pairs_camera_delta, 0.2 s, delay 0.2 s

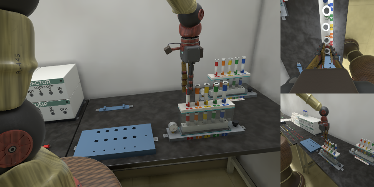R 195 -20 763, 9 89 45, 7 44 -89, 14. Base. Camera 1352, -9 -90 -43

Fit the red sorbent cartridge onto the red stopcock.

position x=+0 y=+1 z=+0 rotation rx=+0.0 ry=+0.0 rz=+0.1 grip=+21 | base forward=+0 left=+0 turn_left=+0.0
